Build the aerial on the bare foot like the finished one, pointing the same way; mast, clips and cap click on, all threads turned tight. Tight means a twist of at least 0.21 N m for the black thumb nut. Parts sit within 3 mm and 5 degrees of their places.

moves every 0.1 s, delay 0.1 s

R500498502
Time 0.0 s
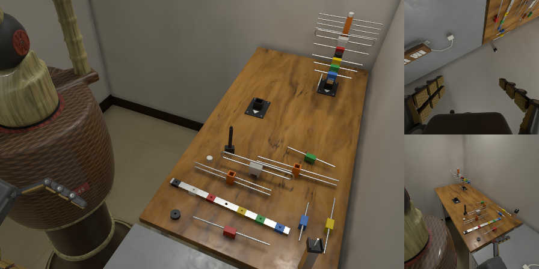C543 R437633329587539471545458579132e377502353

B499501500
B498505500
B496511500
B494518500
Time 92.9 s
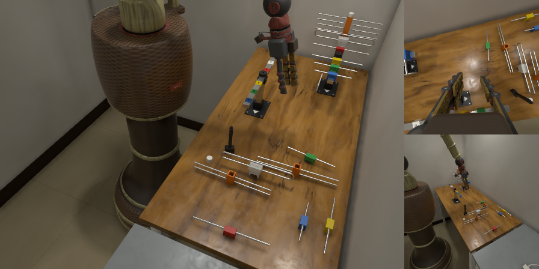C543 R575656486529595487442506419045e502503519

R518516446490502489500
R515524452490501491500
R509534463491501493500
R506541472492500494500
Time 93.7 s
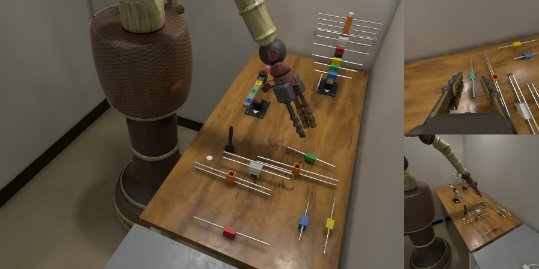C543 R586678456547583469442503419045e494542514

hold
hold
hold
hold
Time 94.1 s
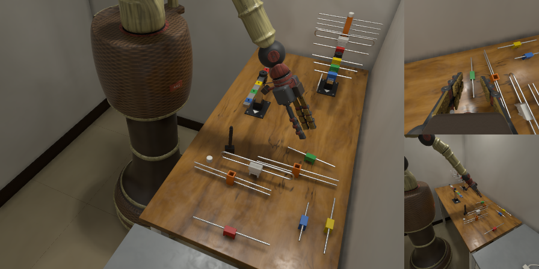C543 R586678456547583469442503419045e493543514

hold
R499498500500500500500
hold
R498498500501500500500
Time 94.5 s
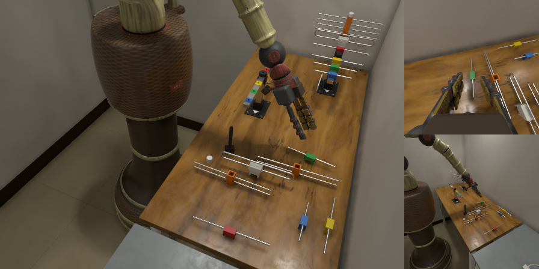C543 R587678456547583469442503419045e494543514

hold
R498502500
R498509501500499500500
R499512503500499499500
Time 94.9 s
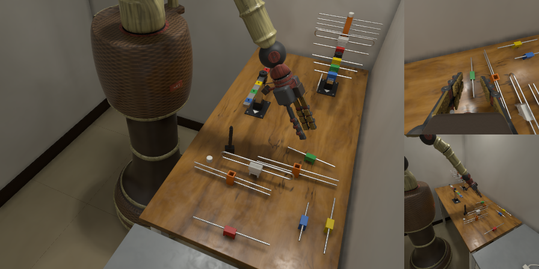C543 R587678456547583470442503419045e495542513

R500511503500499499500e506512496
R500508500499499499500
R498507498e504510496
R496508499e504509496
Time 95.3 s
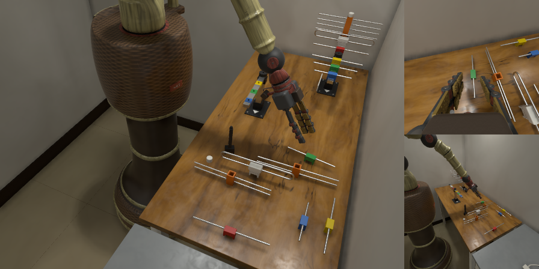C543 R587683456548583470443504418045e496546513

R498507500498500499500
R499507500
R499507501
R499508501498500500500
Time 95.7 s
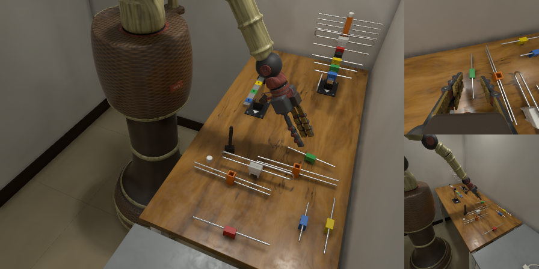C543 R586687456549582470444503417045e496549512

R499510501
R498510500498500501500
R498506499
R498501499499500500500
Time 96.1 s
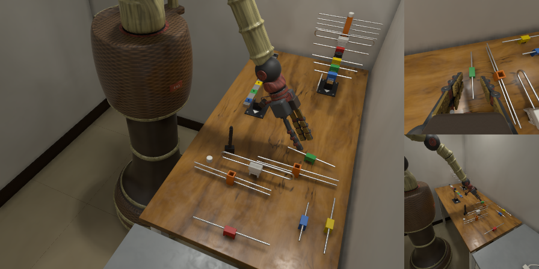C543 R587691456548581468444501417045e500550510

hold
hold
R502503498
R506509496
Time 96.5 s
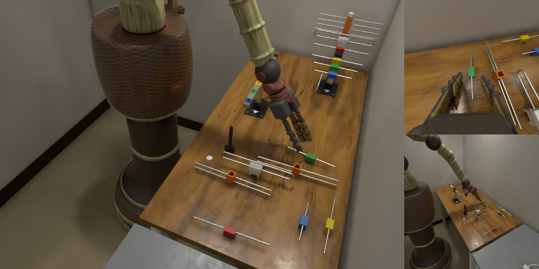C543 R586692456548581467444500417045e501550510

R510516493
R511519491499500500491
R510517492
R507512495
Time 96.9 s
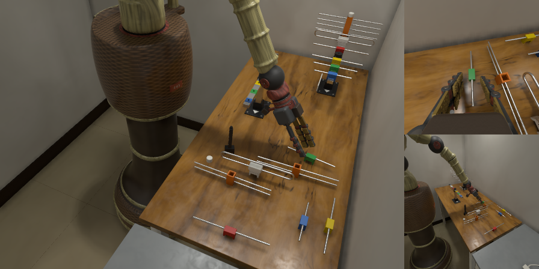C543 R590697454548581467444500417045e506556507

R503504498
R499500499
hold
R498498500500500500472
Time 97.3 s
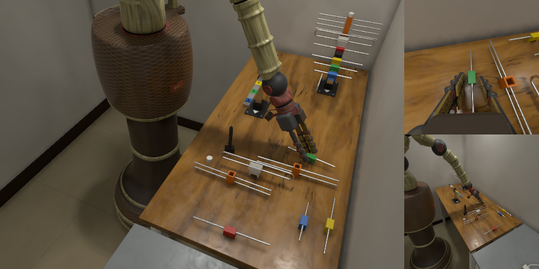C543 R593702452548581467444500417036e508559506

R499498500
hold
hold
hold
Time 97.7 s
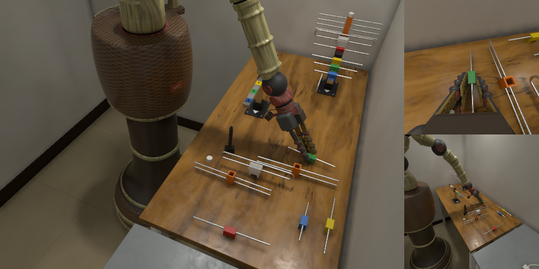C543 R593702452548581467444499417020e508559506

hold
hold
hold
hold
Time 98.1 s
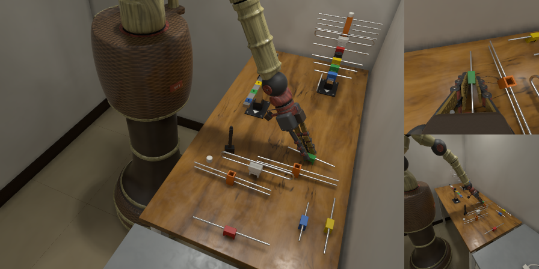C543 R593702452548581467444499417019e508559506

hold
R499490500
R499481500
R499464499501499499500
